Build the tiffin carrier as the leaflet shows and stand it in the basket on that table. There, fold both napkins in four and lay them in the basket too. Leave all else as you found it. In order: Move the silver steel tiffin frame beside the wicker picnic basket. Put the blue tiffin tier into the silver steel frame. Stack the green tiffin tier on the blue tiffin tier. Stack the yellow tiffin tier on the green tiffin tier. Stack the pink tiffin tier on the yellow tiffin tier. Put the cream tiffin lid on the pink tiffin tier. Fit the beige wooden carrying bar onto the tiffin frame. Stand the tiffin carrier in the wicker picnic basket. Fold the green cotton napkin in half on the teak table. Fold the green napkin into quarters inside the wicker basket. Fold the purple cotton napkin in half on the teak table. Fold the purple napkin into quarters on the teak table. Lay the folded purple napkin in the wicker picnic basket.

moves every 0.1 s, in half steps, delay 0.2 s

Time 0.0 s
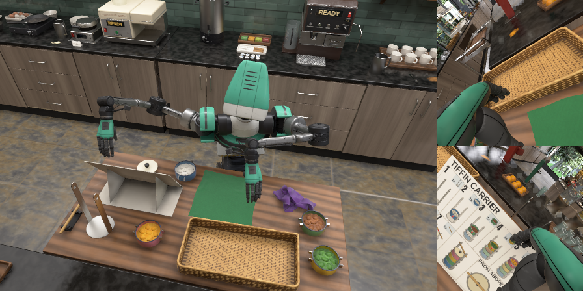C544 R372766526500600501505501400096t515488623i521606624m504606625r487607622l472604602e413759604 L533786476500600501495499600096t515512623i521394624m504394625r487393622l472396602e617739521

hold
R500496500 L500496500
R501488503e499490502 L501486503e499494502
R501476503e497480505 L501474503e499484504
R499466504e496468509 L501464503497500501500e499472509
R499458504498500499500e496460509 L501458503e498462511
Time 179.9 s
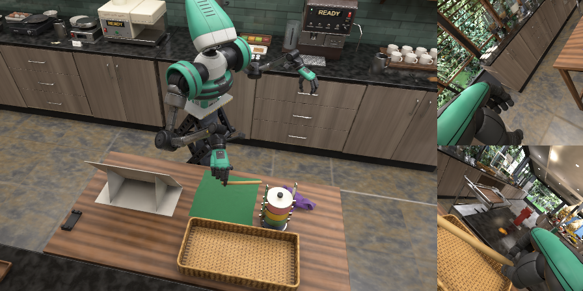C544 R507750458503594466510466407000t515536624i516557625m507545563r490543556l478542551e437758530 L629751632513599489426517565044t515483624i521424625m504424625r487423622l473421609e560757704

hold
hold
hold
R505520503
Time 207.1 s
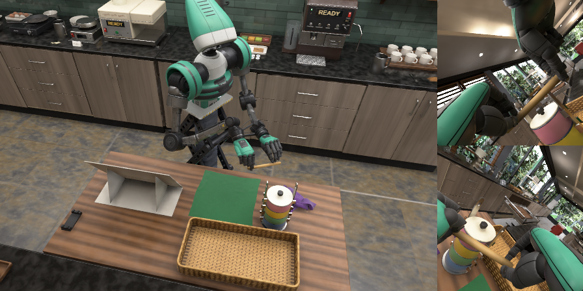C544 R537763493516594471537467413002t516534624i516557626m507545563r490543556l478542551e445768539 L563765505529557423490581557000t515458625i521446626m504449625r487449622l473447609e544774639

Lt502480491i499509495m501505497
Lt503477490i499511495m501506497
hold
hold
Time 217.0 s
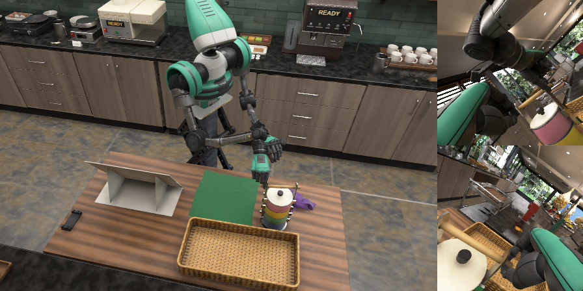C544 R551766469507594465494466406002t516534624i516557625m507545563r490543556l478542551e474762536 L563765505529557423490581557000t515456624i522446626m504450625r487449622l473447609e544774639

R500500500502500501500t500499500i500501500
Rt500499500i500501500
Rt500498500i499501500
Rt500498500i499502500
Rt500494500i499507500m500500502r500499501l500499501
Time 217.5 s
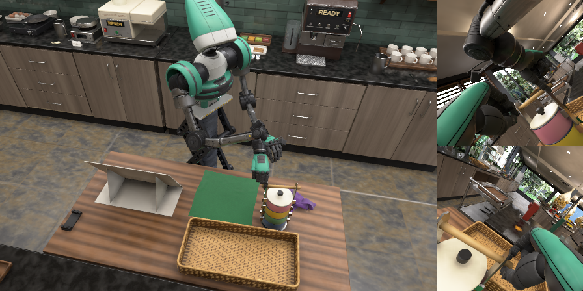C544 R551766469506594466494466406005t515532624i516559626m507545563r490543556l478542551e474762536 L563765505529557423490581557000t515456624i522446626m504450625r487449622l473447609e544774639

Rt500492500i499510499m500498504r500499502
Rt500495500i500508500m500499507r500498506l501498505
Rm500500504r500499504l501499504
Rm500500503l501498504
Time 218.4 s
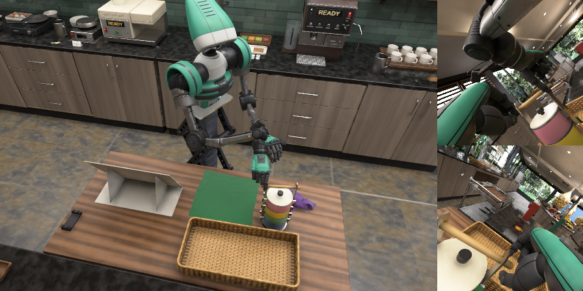C544 R551766469506594466494466406016t515525624i515569626m506543571r490539564l479539558e474762536 L563765505529557423490581557000t515456624i522446626m504450625r487449622l473447609e544774639

Rm500500502r500501501
Rm500500502r500501501l500501501 L502500504i499502499
R497496501m500501502 L515500520t500504501i500497500m500494501r500494501l499494501
R494494501 L532496541t500517501i500486500m500481502r500485501l498486501
R494492501 L549486560t500523500i500481500m500478500r500480500l500481500
R494492501 L555470569t500523500i500482500m500485499r500480499l500484500
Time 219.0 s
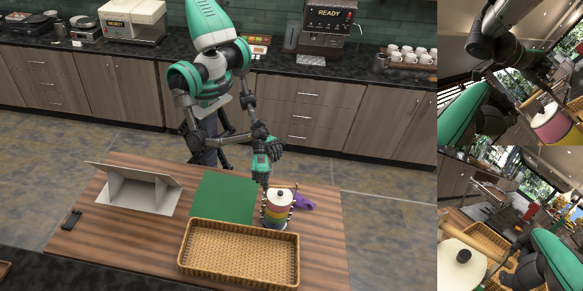C544 R551766469506594466494466406017t515525624i515569626m506543574r490540566l478539560e474762536 L565766507529557423490581557000t515457624i521444626m504447625r487446622l472444610e548775643

R494492501 L546440560502498501500m500489499r500488499
R492492502 L529422549505496503500m500494500r500494499l500492499
R490490500 L529438561510492507500t500502500
R491488499 L537470584514488512500
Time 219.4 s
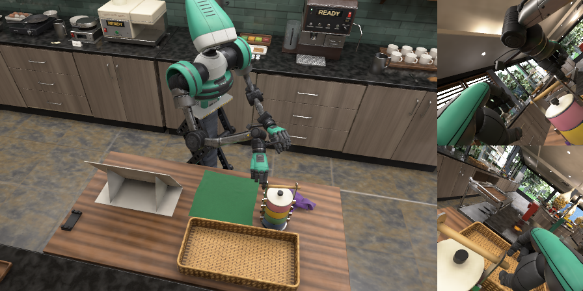C544 R550764469506594466494466406017t515525624i515569626m506544574r490540566l478539560e473762536 L575757520529558424489581558041t515482625i521424626m504426625r487424622l472426610e561771653

R493486500 L546490599515486513500
R496484502 L549496601515486513500e534470581
R499482502 L551498600515486513500
R500482500 L549498599517484514500
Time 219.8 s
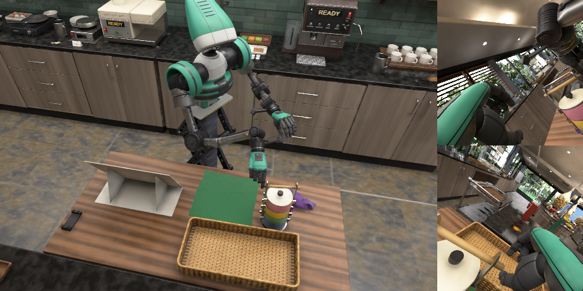C544 R548762469506594466494466406017t515525624i515569626m506544574r490540566l478539560e473762535 L583751538530567432478574564044t515483625i521424626m504423625r487424621l472421609e569766668

R500482500 L549498599517484514500
R498482499 L549496599518484512500
R500480500e501492488 L551498600517486514500
R500480500e501492488 L551498600517486514500
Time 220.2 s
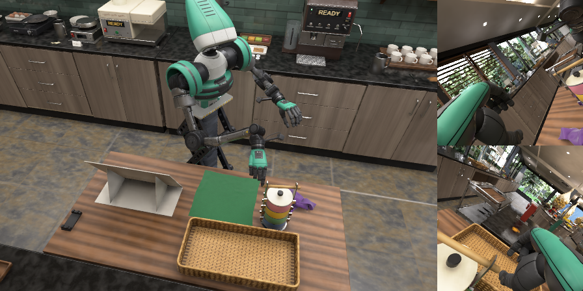C544 R548758469506594466494466406017t515525624i515569626m506544574r490540566l478539560e474761534 L593751559530577444465564569044t515483625i521424626m504423625r487424621l472421609e574757685

R500480500 L551498600517484514500
R500482500 L551498600517484514500e505402588
R500484500 L551498600515484513500
R500484500 L550496597517484511500e480418571
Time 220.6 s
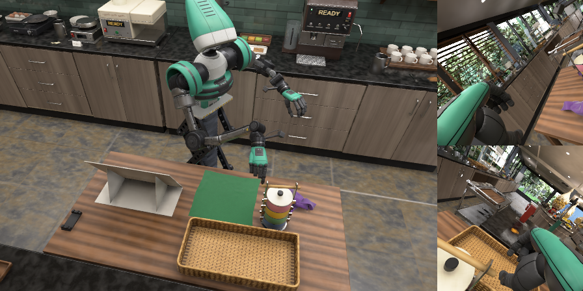C544 R548754469506594466494466406017t515525624i515569626m506544574r490540566l478539560e475759532 L604751580527586457452551571044t515483625i521424626m504423625r487424621l472421609e576741704

R500486500 L548496596518486512500e460480548
R500488500 L552498598517486514500e450518534
R500488500 L554498602517484514500e452524528
R500490500 L554500602517482514500e460520519
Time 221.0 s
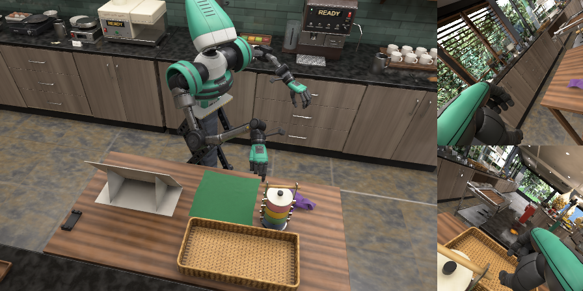C544 R548751469506594466494466406017t515525624i515569626m506544574r490540566l478539560e475758532 L614751601523593470441538571044t515483625i521424626m504423625r487424621l472421609e569733715

R500490500 L553498599517484511500e469516513
R500492500 L552498594517486511500e478510511
R500494500 L542500577513488509500e486504507
R500494500 L529500556510490507500
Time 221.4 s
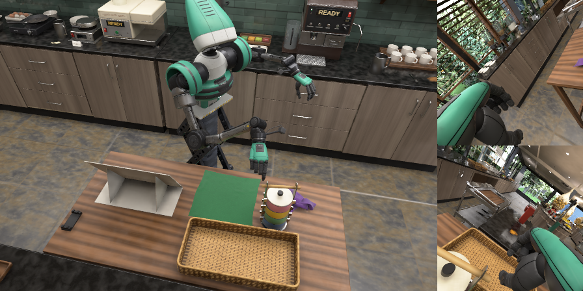C544 R548749469506594466494466406017t515525624i515569626m506544574r490540566l478539560e476757531 L624751621517597482431524568044t515483625i521424626m504423625r487424621l472421609e562737719

L516502530
L507500512
hold
R500498500
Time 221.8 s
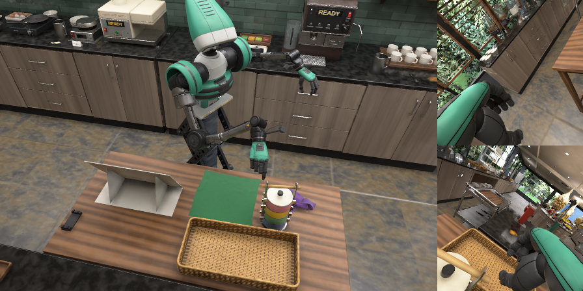C544 R548749469506594466494466406017t515525624i515569626m506544574r490540566l478539560e476757531 L629751631513598488427518565044t515483625i521424626m504423625r487424621l472421609e561737719

hold
hold
L502500501
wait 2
L500500500
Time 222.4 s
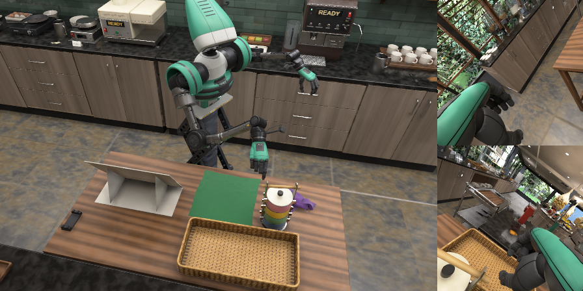C544 R548748469506594466494466406017t515525624i515569626m506544574r490540566l478539560e476757531 L629751632513598489426518565044t515483625i521424626m504423625r487424621l472421609e561737719

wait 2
Rt500499500i500502500
Rt500491501i500511501m499501511r500499505l501499501
Rt500478502i500523501m498510532r499501525l502497513
Rt500470500i504529499m498539547r497526550l499509538
Rt500472497i503521498m498559537r497554549l493541547
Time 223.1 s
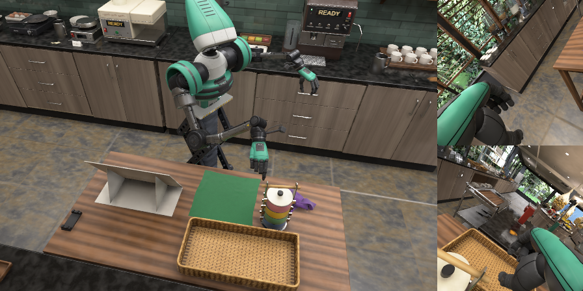C544 R548749469506594466494466406032t515516626i515581627m506544588r490538574l480538563e476757531 L629751632513598489426518565044t515483625i521424626m504423625r487424621l472421609e561737719

Ri505514498m500552518r498563529l491565528
Rt500492498m500525502r500537508
Ri502503499m500509499r501516498l499525495
Rm500503500r500508498l501508496
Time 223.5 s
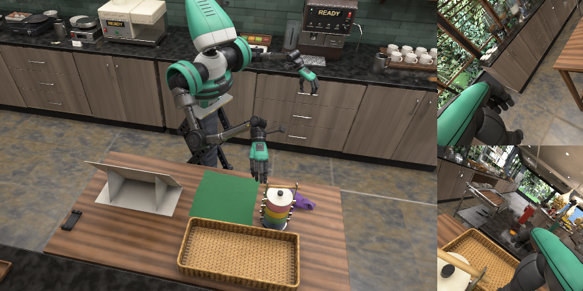C544 R548749469506594466494466406096t515489623i520605625m504603626r487599623l471595607e476757531 L629751632513598489426518565044t515483625i521424626m504423625r487424621l472421609e561737719

Rl501505497
R503500499t500503501i500499500m500496500r500498500l500498501
R516506498499496502500t500508501i500494500m500489500r500489500l500494503
R534514499501494503500t500511501i500491500m500488500r500488500l500489505
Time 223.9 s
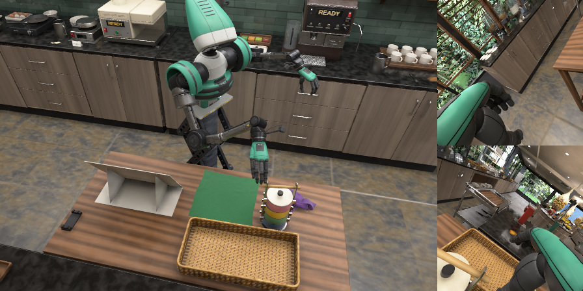C544 R548749469506594466494466406096t515488623i521601626m504605625r487605622l473601604e476757531 L629751632513598489426518565044t515483625i521424626m504423625r487424621l472421609e561737719

R554522498504490505500t500512500m500488500r500489500l500489504
R570524497503488507500t500512500i500492499m500488500r500488500l500489502
R573526496503488507500t500512500i500490499m500488500r500488500l500488501
R567526497503488507500t500514500i500490500m500488500r500488500l500489500
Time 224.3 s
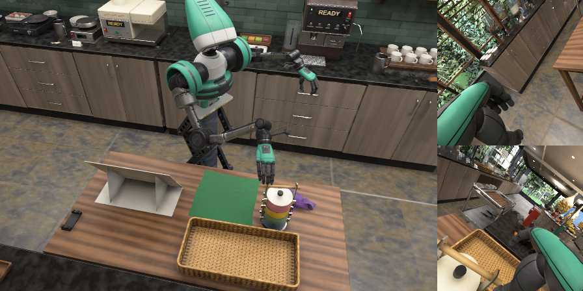C544 R558752469505594467502467405072t515503624i521591626m504589625r488590622l473587610e483754532 L629751632514598489426518565044t515483625i521424626m504423625r487424621l472421609e561737719

R553520497502490504500t500512500i500488500m500488500r500489500l500497500e526476494
R537512499502492501500t500510500i500493500m500495500r500495500l500497500e512476486
R518504498500496500500t500503500i500495500m500495500r500496500e502486489
Rt500502500i500496500m500498500r500498500
